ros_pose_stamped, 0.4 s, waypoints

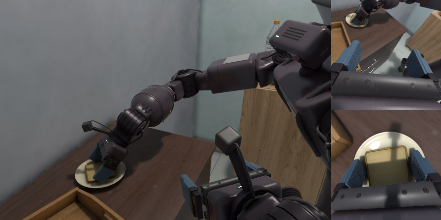R 813 92 37, 57 32 -76, 48 -87 -1, 94. L 478 374 262, 39 -87 -29, -90 -43 7, 94. Camera 509 739 564, 13 -89 -44, -99 -14 0
right_pose: {position: {x: 0.8133, y: 0.0922, z: 0.0368}, orientation: {x: -0.908, y: -0.234, z: -0.337, w: 0.090}}
right_gripper: {position: 0.0940}
left_pose: {position: {x: 0.4778, y: 0.3743, z: 0.2620}, orientation: {x: 0.689, y: -0.412, z: 0.489, w: 0.341}}
left_gripper: {position: 0.0940}

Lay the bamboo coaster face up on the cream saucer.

right_pose: {position: {x: 0.8005, y: 0.0854, z: 0.0809}, orientation: {x: -0.908, y: -0.233, z: -0.337, w: 0.090}}
left_pose: {position: {x: 0.4779, y: 0.3742, z: 0.2619}, orientation: {x: 0.689, y: -0.412, z: 0.489, w: 0.341}}
